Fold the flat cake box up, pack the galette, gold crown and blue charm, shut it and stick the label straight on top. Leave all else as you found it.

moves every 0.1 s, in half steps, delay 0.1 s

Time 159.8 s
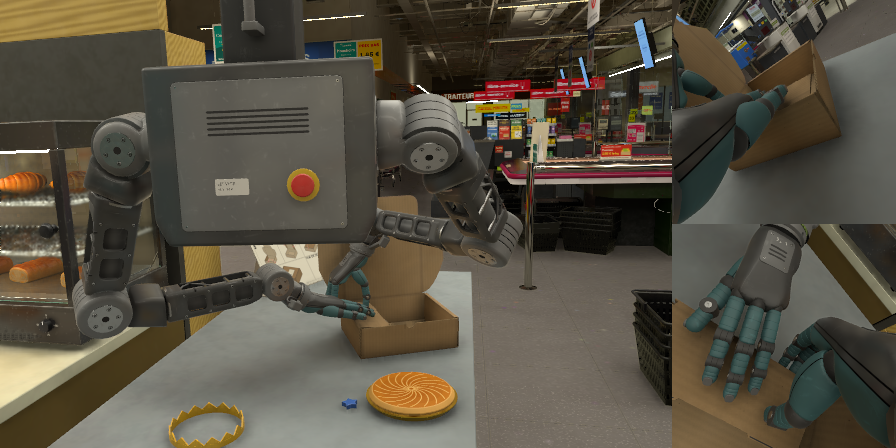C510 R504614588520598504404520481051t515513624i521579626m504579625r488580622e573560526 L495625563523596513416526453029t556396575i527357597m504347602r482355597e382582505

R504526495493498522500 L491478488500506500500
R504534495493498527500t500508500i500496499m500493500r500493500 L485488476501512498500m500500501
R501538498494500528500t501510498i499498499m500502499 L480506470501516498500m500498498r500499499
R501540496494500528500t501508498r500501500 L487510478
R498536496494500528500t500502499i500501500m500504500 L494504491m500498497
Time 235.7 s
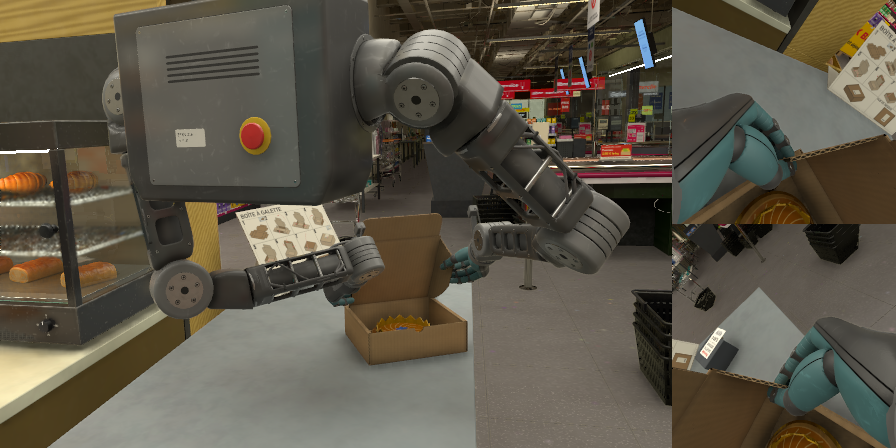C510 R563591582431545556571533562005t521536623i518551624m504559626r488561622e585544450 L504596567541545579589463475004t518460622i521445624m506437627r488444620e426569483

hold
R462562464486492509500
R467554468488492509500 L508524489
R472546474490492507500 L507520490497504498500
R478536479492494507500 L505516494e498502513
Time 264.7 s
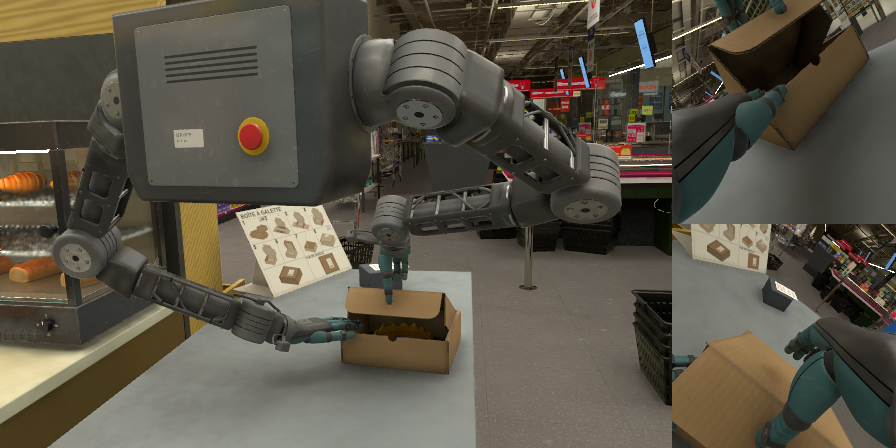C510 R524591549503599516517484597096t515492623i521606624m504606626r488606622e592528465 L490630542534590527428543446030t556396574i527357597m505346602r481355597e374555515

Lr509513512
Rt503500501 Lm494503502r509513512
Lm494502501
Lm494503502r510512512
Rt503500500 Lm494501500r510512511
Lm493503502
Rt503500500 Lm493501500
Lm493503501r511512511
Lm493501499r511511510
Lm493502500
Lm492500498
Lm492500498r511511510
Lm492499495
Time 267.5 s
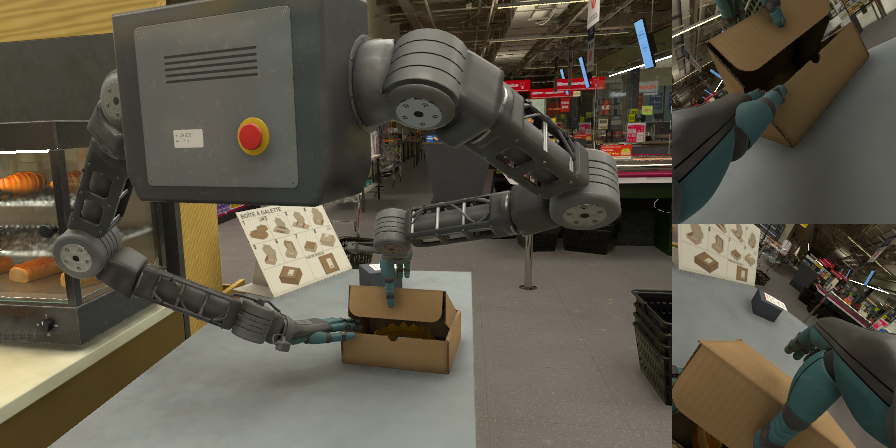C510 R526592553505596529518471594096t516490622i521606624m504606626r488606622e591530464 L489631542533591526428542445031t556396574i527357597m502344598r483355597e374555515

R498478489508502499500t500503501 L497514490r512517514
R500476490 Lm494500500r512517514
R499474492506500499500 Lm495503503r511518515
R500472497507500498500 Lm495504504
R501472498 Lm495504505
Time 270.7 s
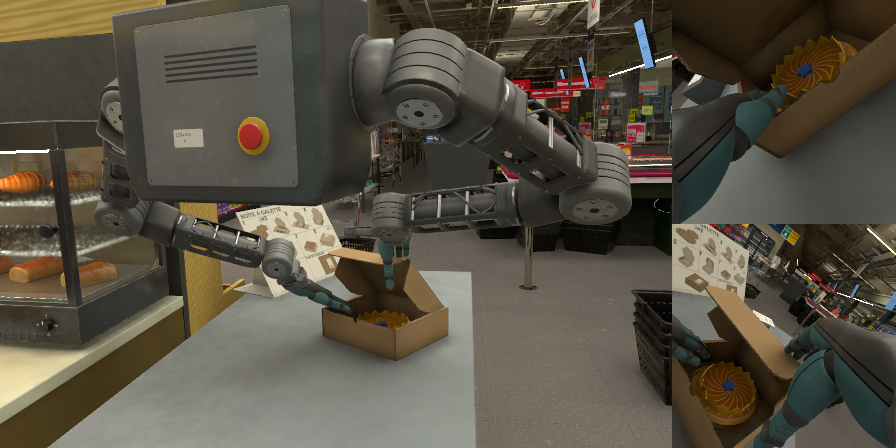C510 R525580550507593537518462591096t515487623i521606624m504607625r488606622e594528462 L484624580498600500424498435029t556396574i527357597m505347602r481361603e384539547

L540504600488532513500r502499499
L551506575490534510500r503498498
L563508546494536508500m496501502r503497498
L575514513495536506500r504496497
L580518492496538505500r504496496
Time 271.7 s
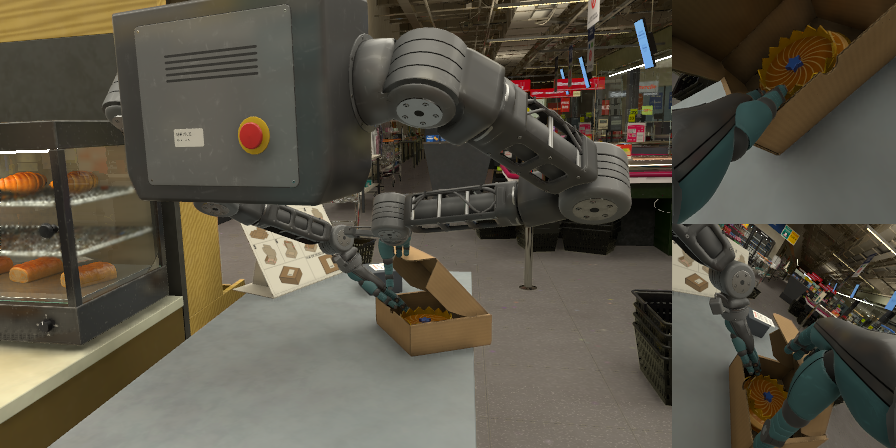C510 R526580551507593537518463591096t515487623i521606624m504607625r488606622e594528462 L515626602487599500401488489030t556396574i527357597m504346601r479356599e431535556

Lt499500500m498502503r508499497
Lt500499500m498503503r509502501
Lm498502502r510502501
Lr510498495
Lm497502502
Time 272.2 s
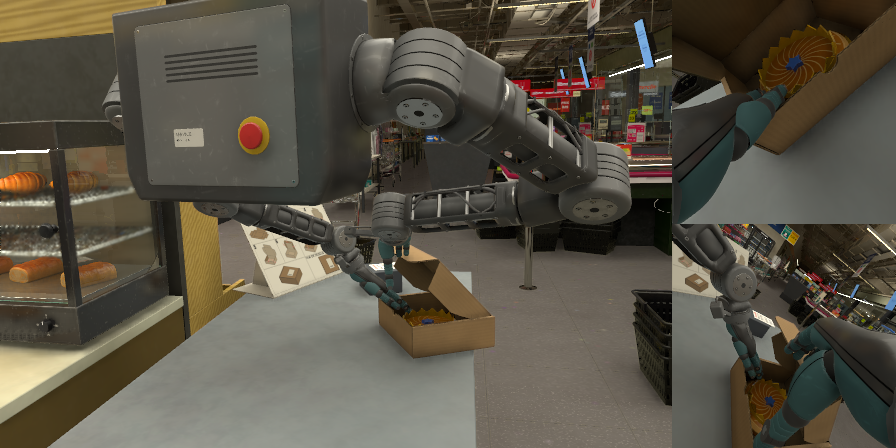C510 R526580551507593537518463591096t515487623i521606624m504607625r488606622e594528462 L516626600487599500401488489029t556396574i527357597m505347602r480356599e431535556

Lm496502502r510498495
R500500497 Lr510499496
R500500497 Lr510497495
Lt501501501m495503504r510497496
Lm494504504r510496494
Lr510497496
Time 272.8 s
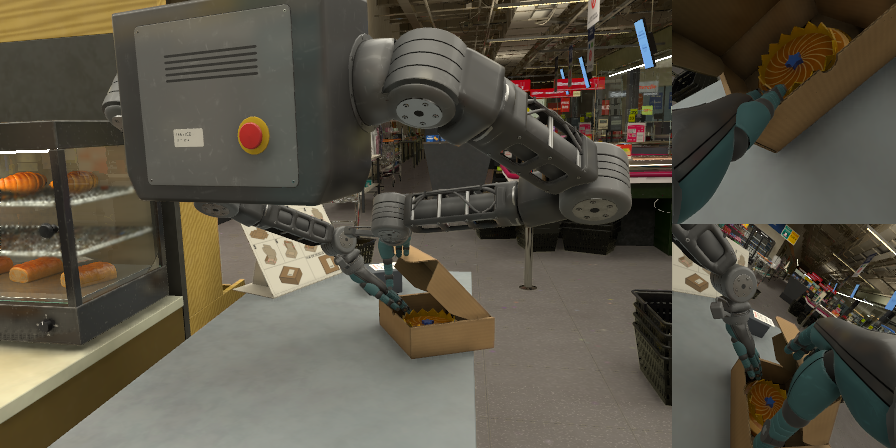C510 R525580550507593537518463591096t515487623i521606624m504607625r488606622e594528461 L515627599486599499402486489029t555396574i527357597m506347601r482358597e431535556

Lm494504505r510496495
Lm493503504r510496496
Lt501501501r511496495
Lm493505506r511497497
hold
Lm492505506
Lm492505505
L493512490m492506506r512496496
Lm492506506r512496496
Lr512497497
Lm491503503r512496495
hold
Lm491502502r513496495
Lt499500500
Lm491503502r513497495
L493512490496502505500m491503502r514498496
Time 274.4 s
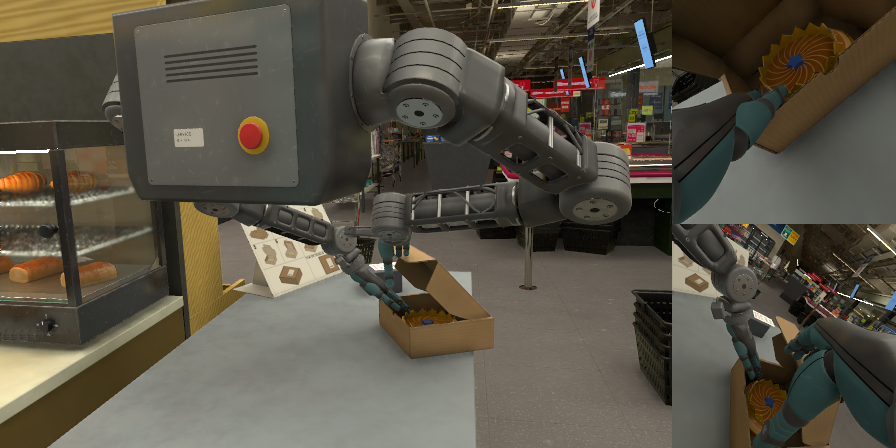C510 R526580550507593537518463591096t515487623i521606624m504607625r488606622e594528461 L516626600487599500402487489029t555396575i527357597m505347603r481354597e431535556

Lr514500498
Lt499499500r514501500
hold
Lt501500499m490500499r514498496
Lm490499499r515502500
Lt501500500m490499498r515499496
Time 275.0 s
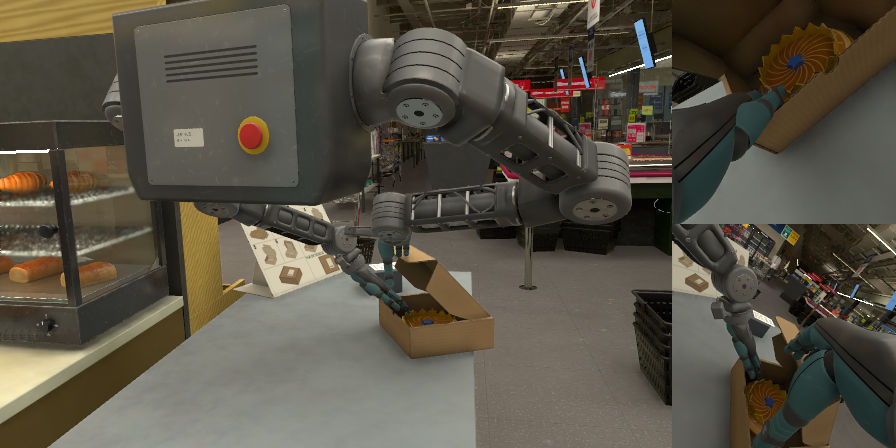C510 R525580550507593537518463591096t515487623i521606624m504607625r488606622e594528461 L516626600487599500401487489028t555396574i527357597m505349604r481354596e431535556

Lr515502500
Lm490500499r515499495
Lr515502500
Lr515501498
Lm490501501r515499496
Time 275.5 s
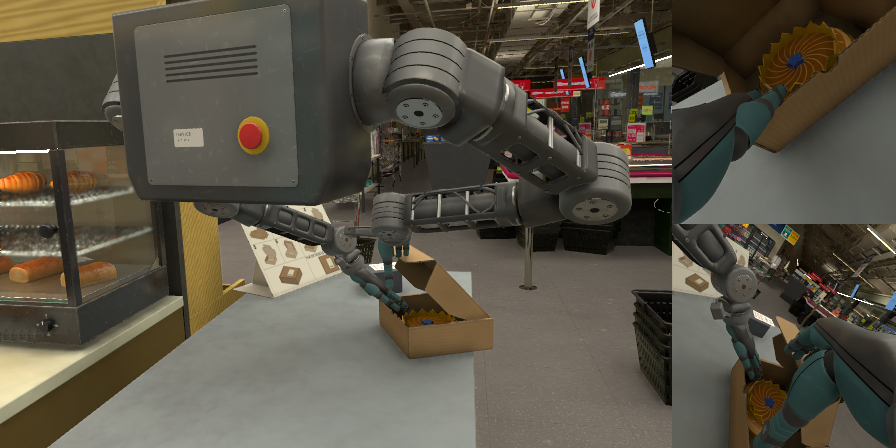C510 R525580550507593537518463591096t515487623i521606624m504607625r488606622e594528461 L516627599486599500402486489030t555396574i527357597m505345600r482356597e431535556

Lm490502502r515499496
Lm490503503
Lr515498496
Lt501501500m490505506
Lm490505506
hold
Lt500500501m489506507r515497496
Lt503501501r515496495
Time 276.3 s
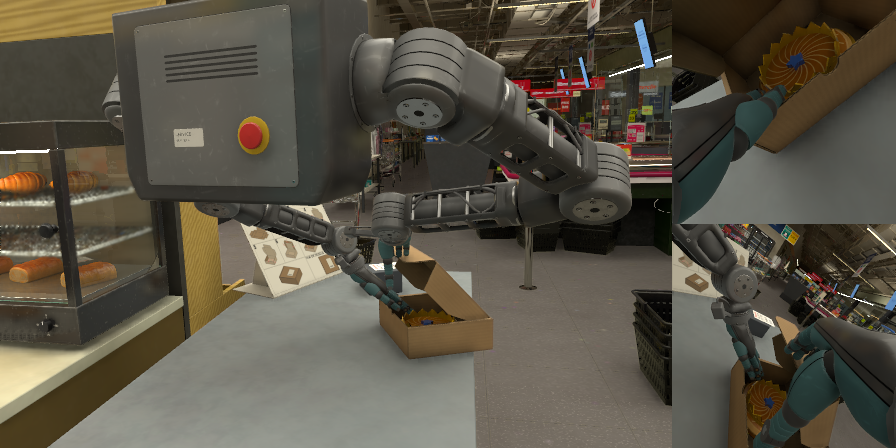C510 R525580550507593537518463591096t515487623i521606624m504607625r488606622e594528461 L516627599486599499402486489031t555396574i527357597m505342597r482357598e431535556

Lt502501501m489507507
Lt500501500m489507507r516498496
Lt499500500m489507507r516497496
Lt499499499m489509508
Lr516496494
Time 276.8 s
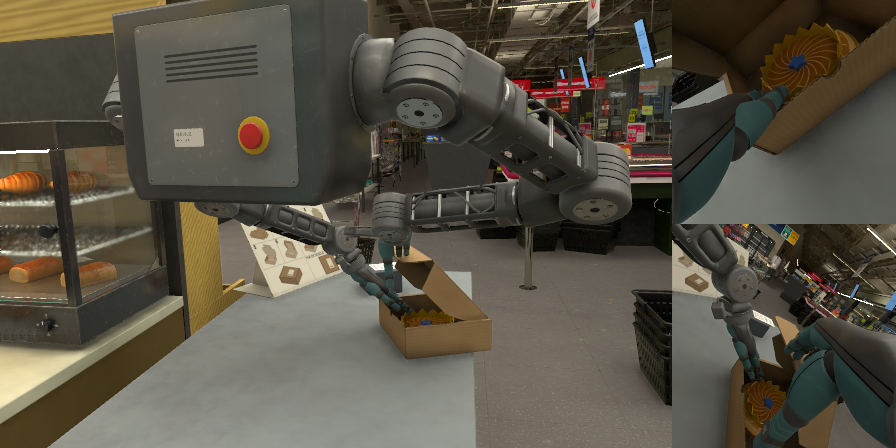C510 R526580550507593537518463591096t515487623i521606624m504607625r488606622e594528461 L516626599487599500401487489031t556397575i527357597m505345600r482357600e431535556

L489514492m489508506r516496493
Lm489506504
Lm489506503r516494491
Lm489505503
Lm489504501r516494491
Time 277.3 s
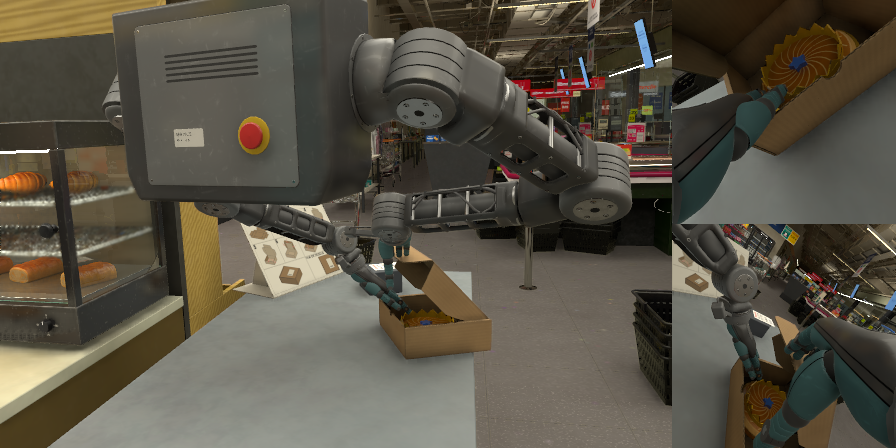C510 R526580550507593537518463591096t515487623i521606624m504607625r488606622e594528461 L516626599487599500401487489028t556396574i527357597m505348604r482355597e431535556

hold
Lm488501499
Lm488500499
Lr516499497
Lt499500501m488499498r516500498
Lm488500499r516501499
Lm488500499r515501500
Lt501501501m488500499r515501500
Lm488500499
Lm488500499r515502501
Lr515502501
Lr515502502
Lm487500500
Lr515503503
Lt499500500r515502501
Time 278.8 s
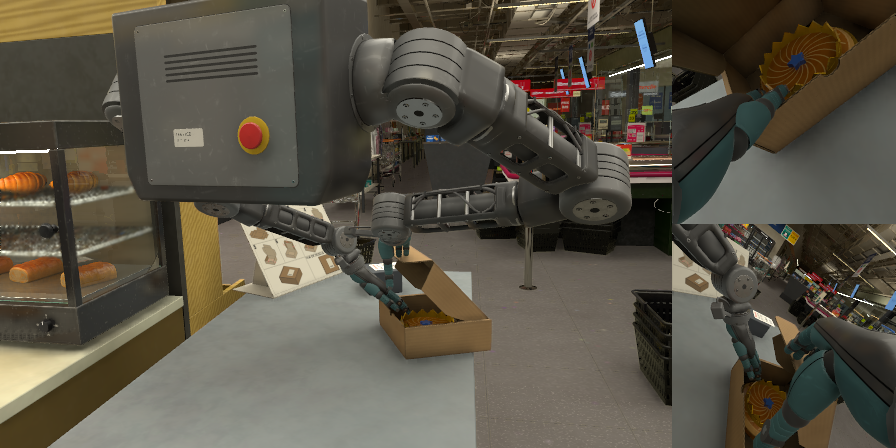C510 R525580550507593537518463591096t515487623i521606624m504607625r488606622e594528461 L516627599486599500402486490029t557397575i527357597m505348604r482353595e431535556

Lt499499499m487500499
Lm487500499r515501500
Lm487500499r515502501
Lm487502500r515503501
Lm487503502r515502500
Lm487503501r515502500
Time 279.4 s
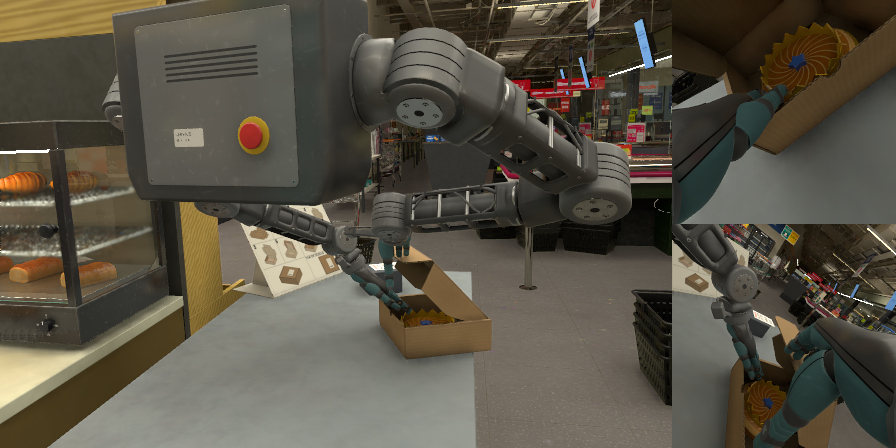C510 R526580550507593537518463591096t515487623i521606624m504607625r488606622e594528461 L516626599486599500401486490030t556396574i527357597m505345601r482355598e431535556

hold
hold
Lm487502501r515501501
Lm487503502r515501501
hold
Lr515503502
Lr515503502
Lm487501500r515503502
hold
hold
Lm486501500
hold
Lm486501500
hold
hold
Lm486502500
hold
Lm486502500
Lr515502501
Lm486501500
Lr515502502
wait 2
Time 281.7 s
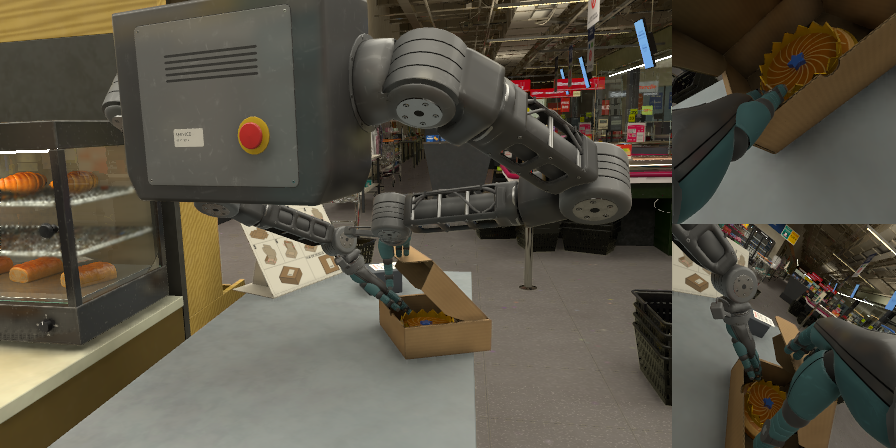C510 R525580550507593537518463591096t515487623i521606624m504607625r488606622e594528461 L516627599486599500401486490029t556396574i527357597m504346602r482355597e431535556

hold
Lr515504503
Lm486500498
hold
Lr515502501
R499496494
R492472477497500500500
R486450455492500501500 L493508492
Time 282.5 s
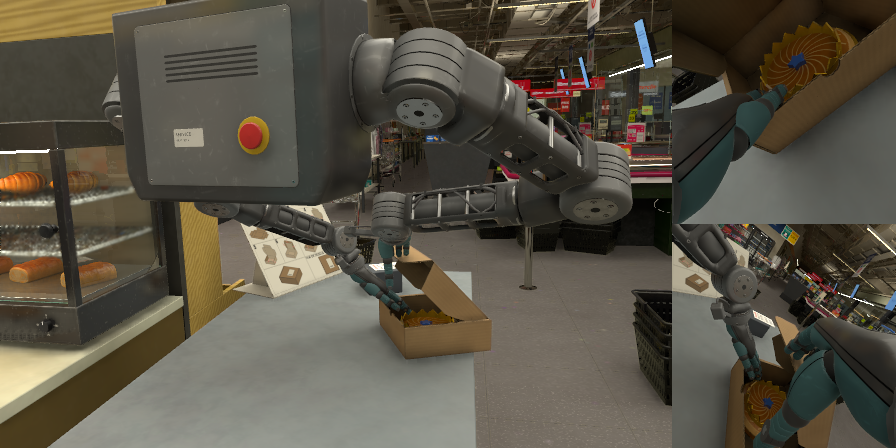C510 R525579549507593537518463591096t515487623i521606624m504607626r488606622e594527461 L516627599486599500401486490029t556396574i527357597m504347602r482355597e431535556

R493470440480500503500
R502506434470500507500e517480480 Lr515503502
R508526432464500508500e518480476
R514530434464500508500e519480472 L495506494
R536528442471500506500e525472453 Lr515503502
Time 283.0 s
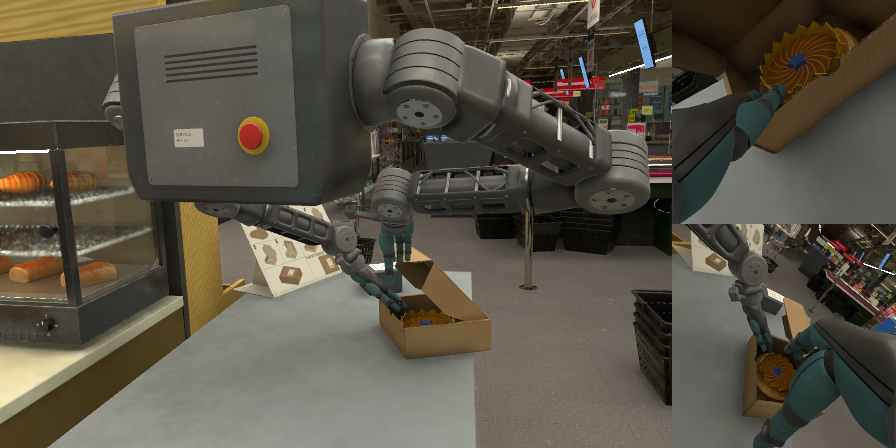C510 R525578531501599511519489597096t515487623i521606624m504607626r488606622e599522455 L516627599486599500402486490029t556396574i527357597m504347602r482355597e431535556

R561524451479500505500e530460433 L492506491498498503500
R585522459486500502500e532452414 L478506479498490503500
R598520466492500501500e528446406 L463506465499480502500r515503502
R601518468493500502500e519444407 L454506458499476502500e428492514
R604518467493500502500e510446413 L455506457499474502500e436490510
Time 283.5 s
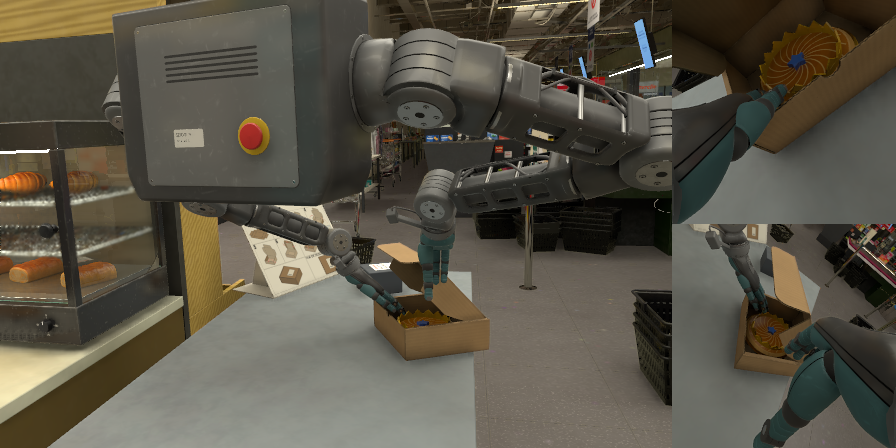C510 R547584519498600499519502598096t515487623i521606624m504607626r488606622e605509433 L510627594486599498403485478029t556396574i527357597m504346602r482355597e420534559

R605518469494500501500e502450420 L459504457496474502500r515503503
R595518469494500501500 L461504456496474502500
R559512481 L462506454499474502500
R520504493 L462506454499474502500r515503502
R500500500 L462506454497472500500
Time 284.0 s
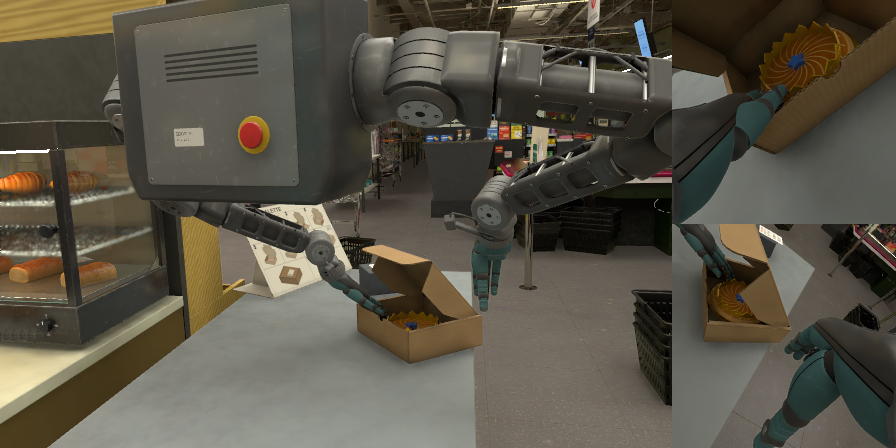C510 R566587513497600495519505598096t515487623i521606624m504607626r488606622e605501419 L502626585486599495410486459029t556396574i527357597m504347603r482355597e409534558

L466506455497472500500
L469506455499474502500m486500498r515503502
L471506456499474502500
L471506456497472500500
L473504455497472500500
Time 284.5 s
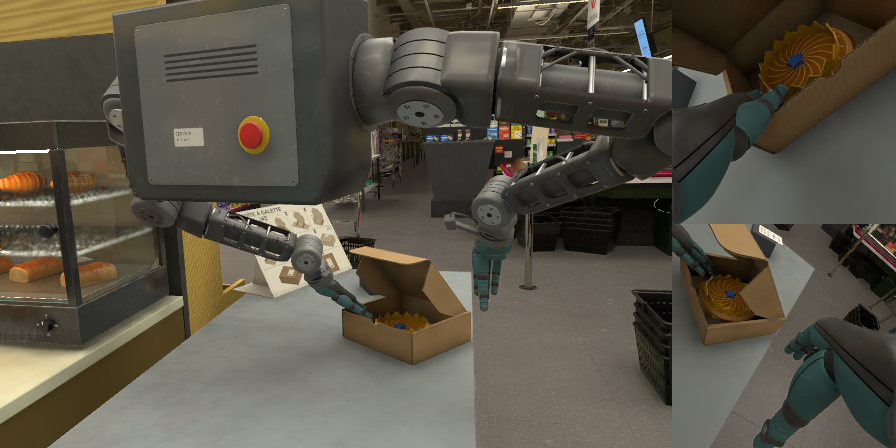C510 R566587513497600495519505598096t515487623i521606624m504607626r488606622e605501419 L494627574488599492422486439029t556396574i527357597m505347602r483355597e398538554

L475504457499472502500e479512485
L478504459499472502500r514503503e484512485
L480504460497472500500
L481504458497472500500r514504503
L484504458499474502500r514504503
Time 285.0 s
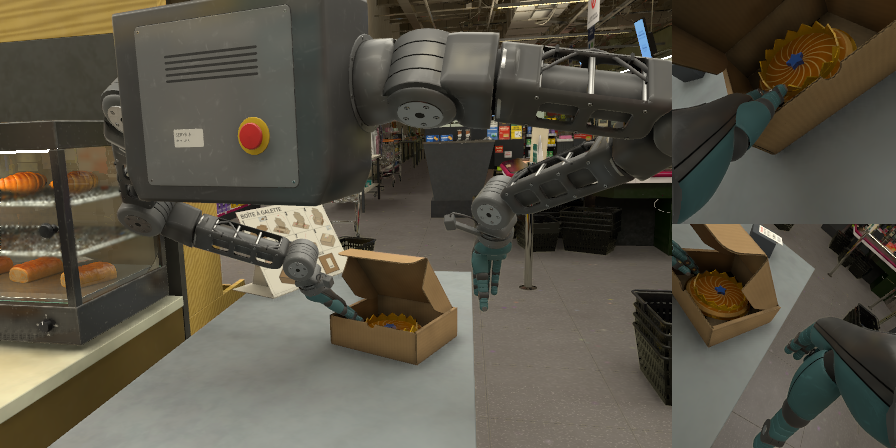C510 R566587513498600495519505598096t515487623i521606624m504607626r488606622e605501419 L489627564491599489439486422029t556396574i527357597m505347602r482354596e393542549

L487504458499474502500r514504504
L493504460497472500500m485500498
L499504462497472500500
L504504458497472500500m485499497r514503503
L509506457497472500500r514503502
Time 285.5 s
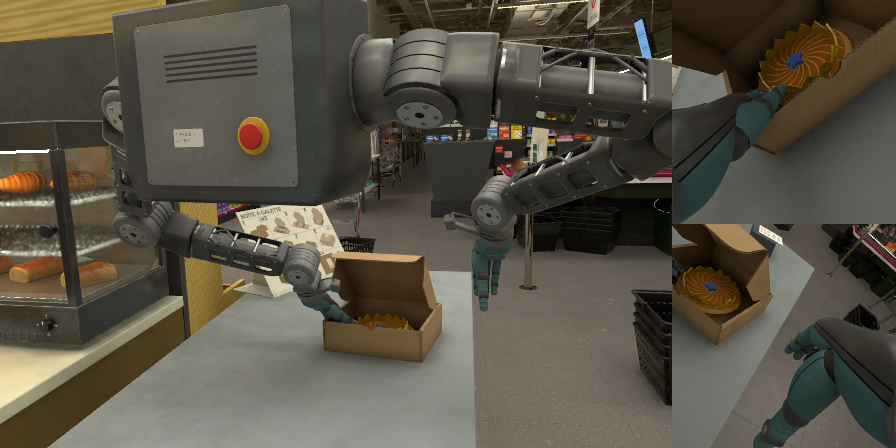C510 R565587513498600495519505598096t515487623i521606624m504607626r488606622e605501419 L488626553494599487461486409029t556396574i527357597m504348603r482354596e393548542

L514506458497472500500
L518506459497472500500r515505505
L521506458496474499500m485498496r515506505e534524481
L524506458496474499500
L524506461498472499500m485498496
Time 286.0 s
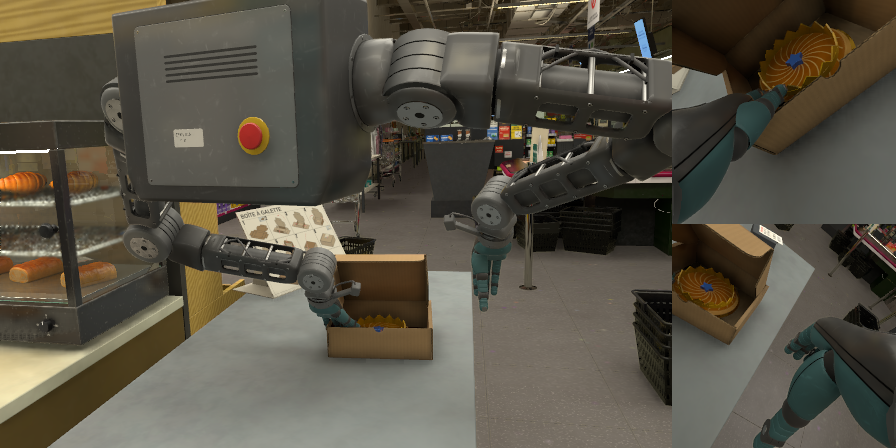C510 R565587513498600495519506598096t515487623i521606624m504607626r488606622e605501419 L492626545497599486482485403029t556396574i527357597m504346602r482355597e399554538

L523506465498474499500m485499497r514504502
L514504478496484499500m485499497
L504504488r514503502
Lr514501501
Lm485502500
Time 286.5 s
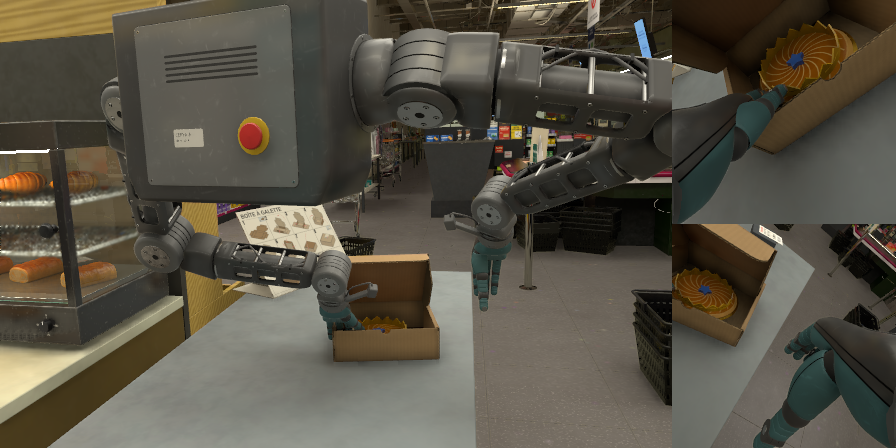C510 R565587513498600495519505598096t515487623i521606624m504607626r488606622e605501419 L497626540499599485495485401031t556396574i527357597m505342597r483356599e406558533

Lm485503501
Lr514502501
Lm485504502r514501500
Lm485504503r514500499
Lm485505503r514500498
Lm485505503r514499498
R498496506503500500500 Lm485505503r514499497
R492482544508494499500 L498504493m485506504r514499497
R485466581513486500500 L498502493m485506503r514498497
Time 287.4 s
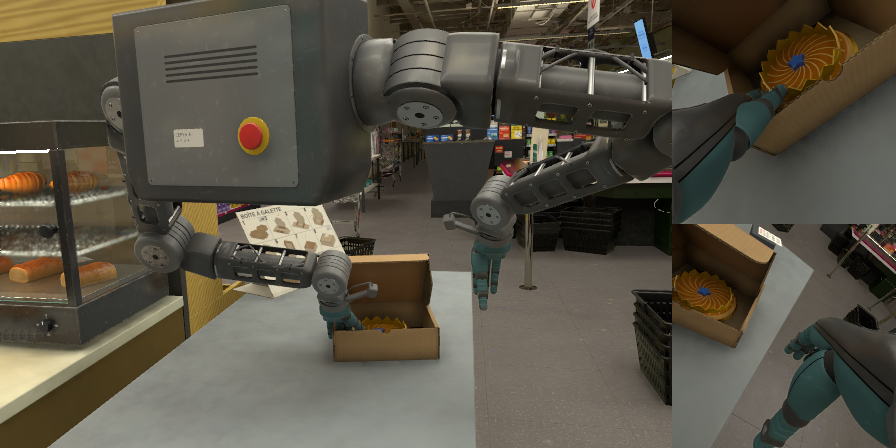C510 R565586514498600496519504598096t515487623i521606624m504607626r488606622e605501419 L497626540499599486495486401030t556396574i527357597m505344599r483358600e406558533

R482458598516482499500 Lr514498497
R482458598517482500500e504508565 Lm485505501r514498496
R482460598518484499500 Lm485503500r514499498
R483458600518484499500 Lm485500497
R482458598516484499500 L500498503500498500500m485499497
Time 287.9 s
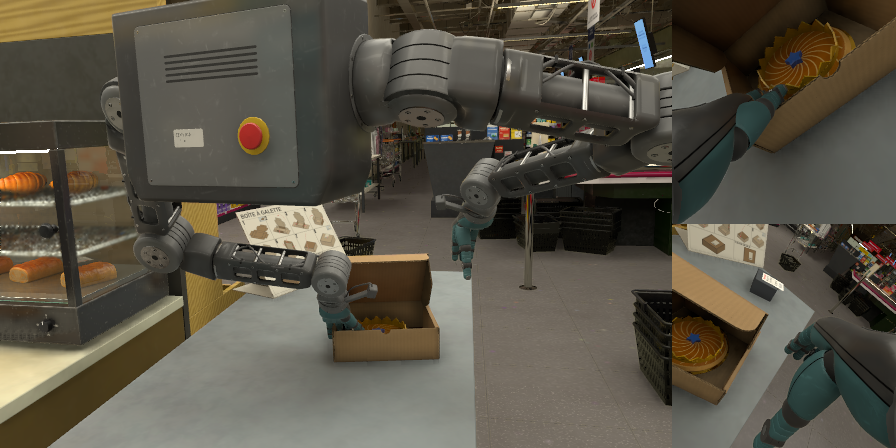C510 R561574544498599512501488599096t515487623i521606624m504607626r488606622e606505438 L496627539499599484495484401028t556396574i527357597m505349603r482353595e406558533

R482460598517484498500 Lr514502501
R477462595518484499500
R468466581517486500500 L499498502r514503502
R443476553519492502500 Lr514503502
R417488525519496502500e482536534 Lm485499497
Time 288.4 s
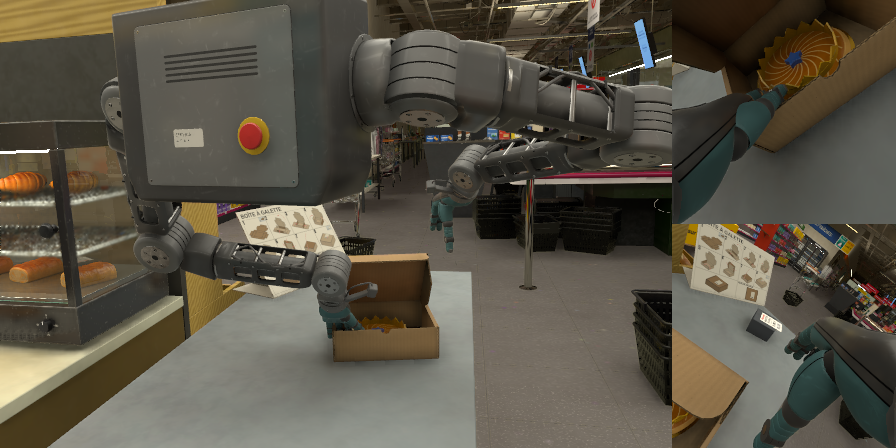C510 R554565565497597525489474596096t515487623i521606624m504607626r488606622e605507452 L496627539499599484496484401028t556396574i527357597m504348602r482354596e406558533

R396500503516498502500e478544533 Lr514502502
R390502498514500501500e472554534
R391510496509500502500e465554544 Lm485499498r514503503
R400512498504500501500e463546547
R438508499 Lm485500499
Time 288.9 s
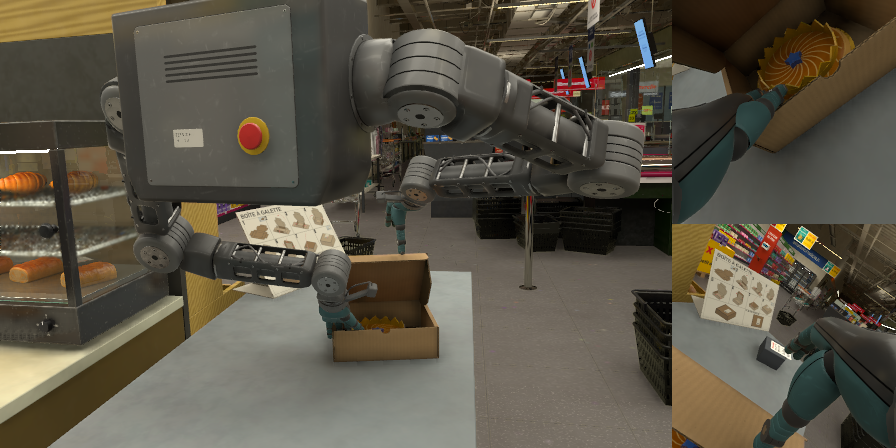C510 R524566567495593537489463592096t515487623i521606624m504607626r488606622e596521465 L496626539499599484496484401029t556396574i527357597m504346601r482355597e406558533

hold
hold
Lm485502500
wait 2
R502500501 L500502497
Lr513501501
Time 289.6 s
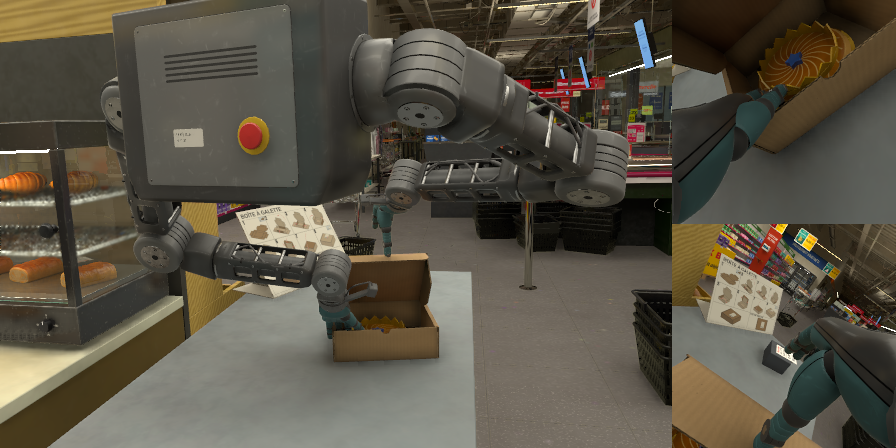C510 R522566567495593537489463592096t515487623i521606624m504607626r488606622e595522466 L496626539499599485496485401029t556396574i527357597m504347602r482356598e406558533

Lm485500499
hold
R500502500 Lr514504503
Lm484501498r514505504
Lm500501500r500502502
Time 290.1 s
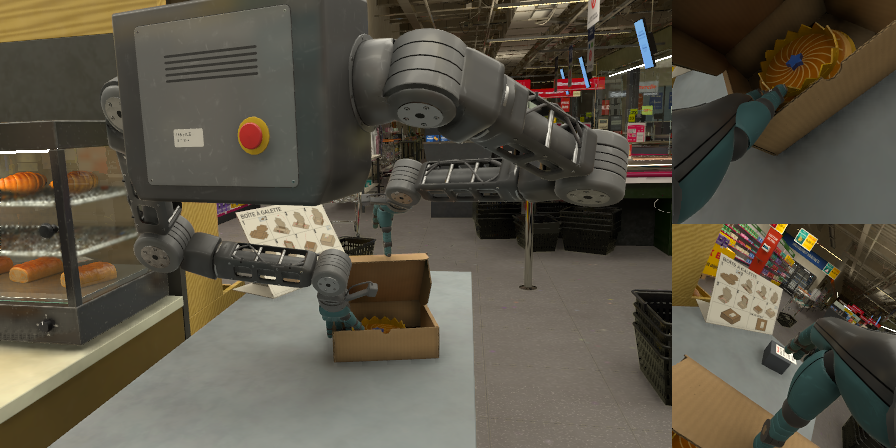C510 R522566568496593537489463592096t515487623i521606624m504607626r488606622e595522466 L496626539499599485496485401030t556396574i527357597m504345601r482356599e406558533

Lt502502501i501499499m500501501
Lt505505504i504498498m501500500r500499498
Lt507509508i506498497m499498497r499497496
Lt508510508i506498497m499497495r498495494
L498504499t509510507r498495494
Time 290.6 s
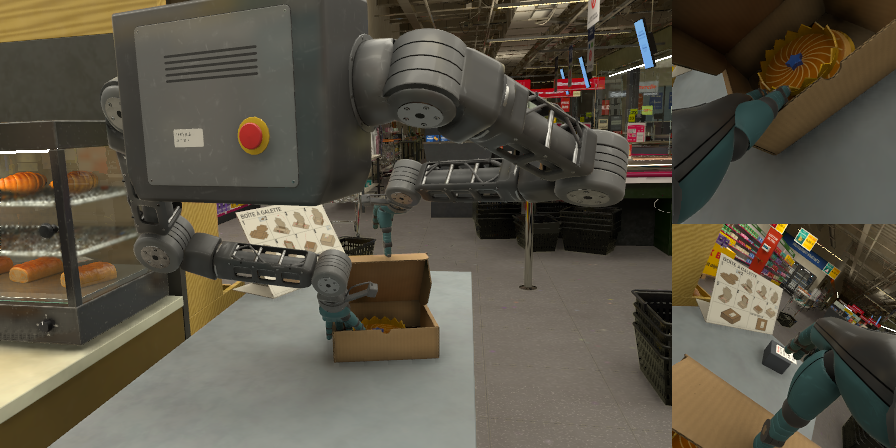C510 R522566568495593537489463592096t515487623i521606624m504607626r488606622e595522466 L497626539499599485496485401035t560400578i530355595m507345601r479358600e406558533

Lt506508506i502499499m498497495r499496495
Lt506508505m498496494r499497496
L498506496m497495493
Lt505507504m497494492
Lt505508505m497495492
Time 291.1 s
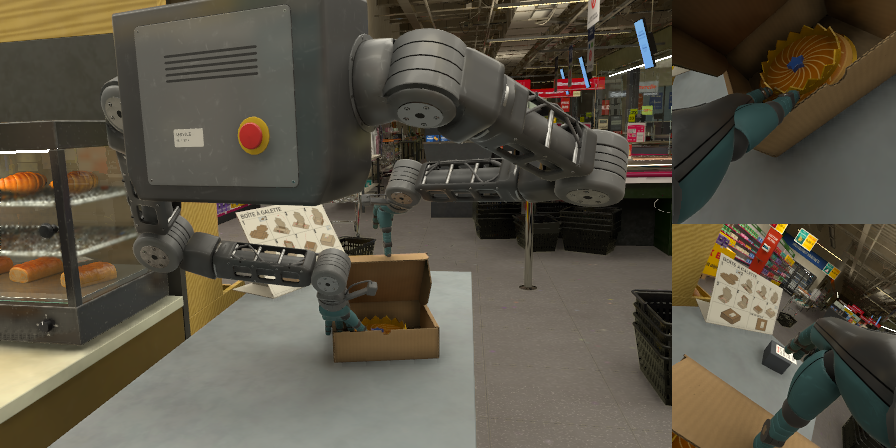C510 R522566568495593537488463592096t515487623i521606624m504607626r488606622e595522466 L497626540500599485496485401043t564407584i534354593m507345601r477352592e406558533

Lt506510506m497496494
Lt505510506m497499497r501500500
Lm498498496
Lt503506504r501500501
Lt504506503m498497494
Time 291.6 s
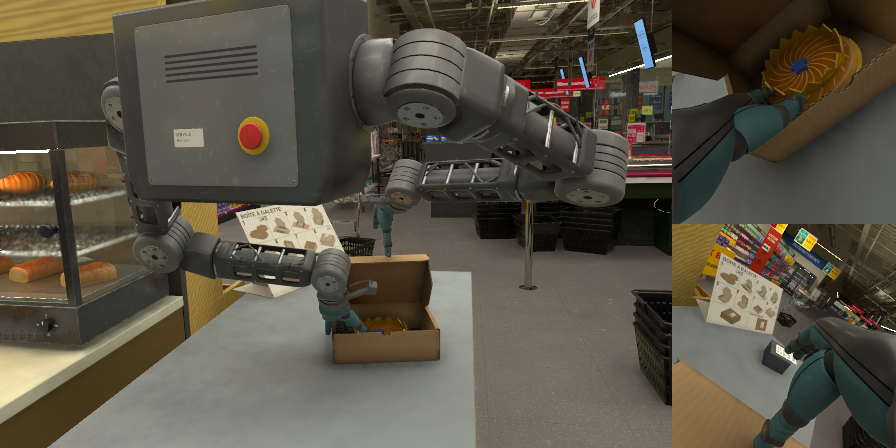C510 R522566568495593537489463592096t515487623i521606624m504607626r488606622e595522466 L497626540501599485496485401051t568414588i534354593m506343598r477352592e406558533

L496504495t502503502m498497494
L498498496t501501501m498497493r501501502
L498494496m498496492
L498488499t501500500m498495491
L499488502t503502500m498495490r502500500
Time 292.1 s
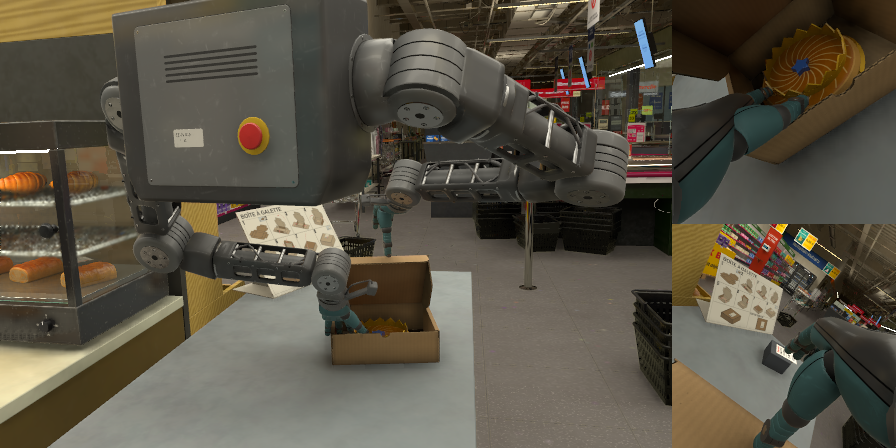C510 R522567568495593537489463592096t515487623i521606624m504607626r488606622e595522466 L496625539499599484496484401053t570416589i534354593m506343597r476352594e406558533

Lt503501499m498495491r502499499
Lt502500498m498496491
R500500500 Lt501499498m498496492
Lt500498498m498496492
Lt498497499m498497492
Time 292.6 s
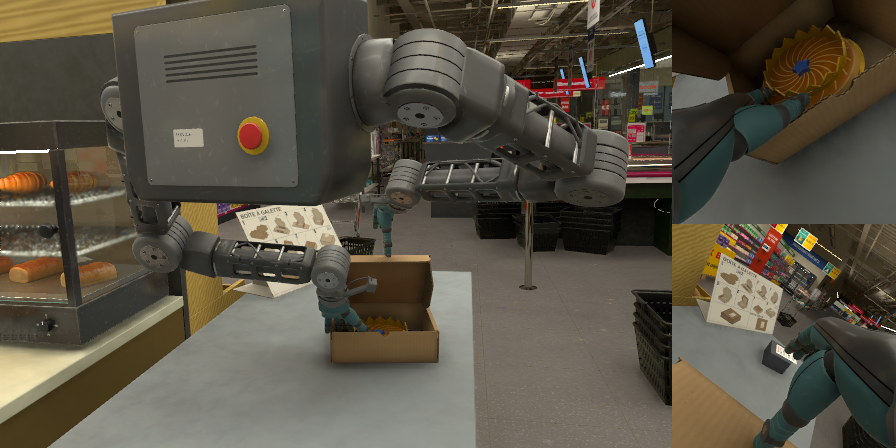C510 R522566568495593537489463592096t515487623i521606624m504607626r488606622e595522466 L496624539499599484496484401054t572416588i534354593m506340593r477352593e405558533

Lt497497499m498497493
Lt497497500m498497493
Lm498498494
L500498500m498498494
L501490496t499500500m498498494r502501500
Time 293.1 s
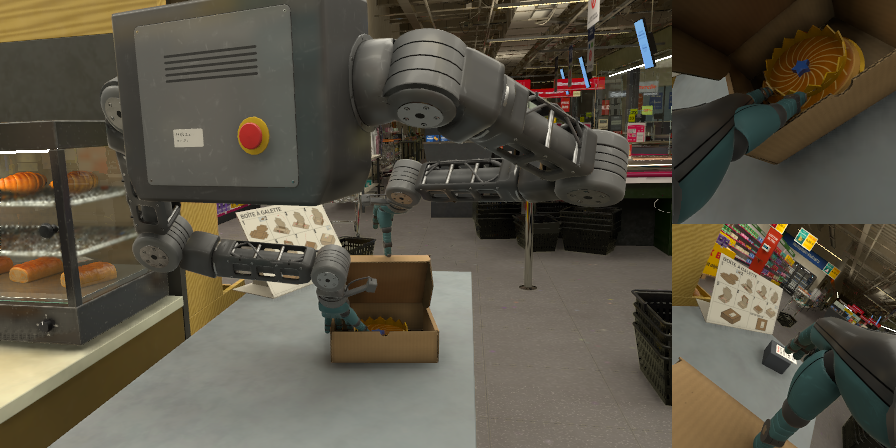C510 R522566568495593537489463592096t515487623i521606624m504607626r488606622e595522466 L496624539499599484496484401051t570412587i534354593m505339592r477352593e405558533

L500480490m498498494
L500474487m499498495
L500474487m500501501e501496506
L500474487m501501501r499499500
L500474487m501503504
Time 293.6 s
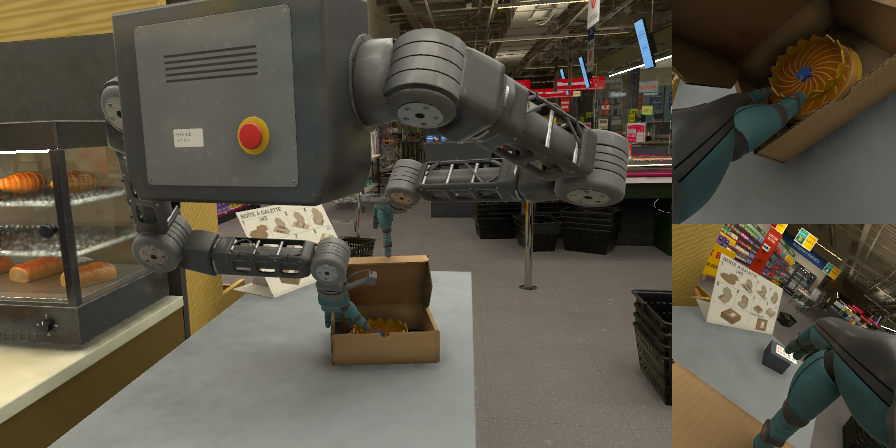C510 R522566568495593537488463592096t515487623i521606624m504607626r488606622e595522466 L496619536499599484496484401051t569412587i534354593m504339592r479353593e405557533

L501476486m501502502
L501476486
L500478483
L501480476
L499484464
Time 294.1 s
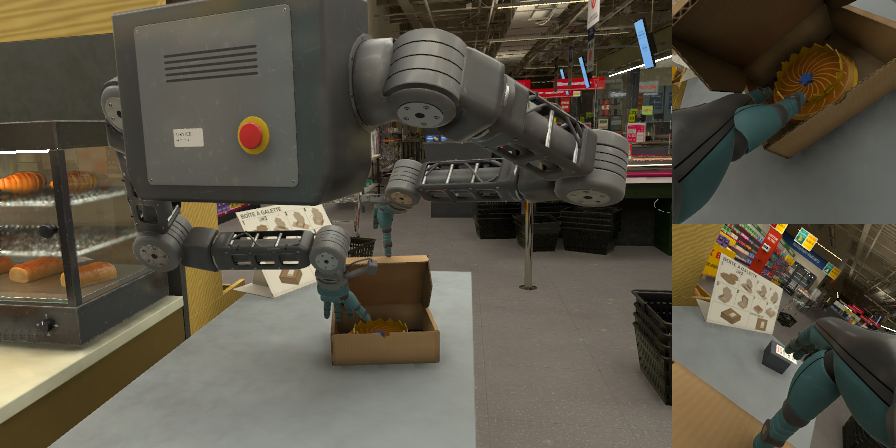C510 R522566568495593537489463592096t515487623i521606624m504607626r488606622e595522466 L496612532499599485496485401048t569412587i534354593m505346601r478352593e406558533

L501488458
L500494470
L501498486
hold
hold
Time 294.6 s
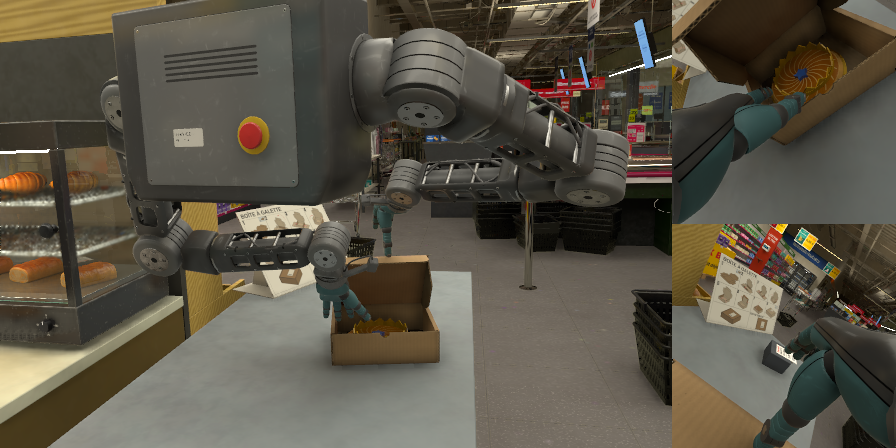C510 R522566568495593537488463592096t515487623i521606624m504607626r488606622e595522466 L496610525499599485496484401048t569412587i534354593m505346601r478352593e406559531

hold
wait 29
L456504505500498500500e458488509
L413506510e416476512
L392510517500496500500e398468509
L407510525e406464505
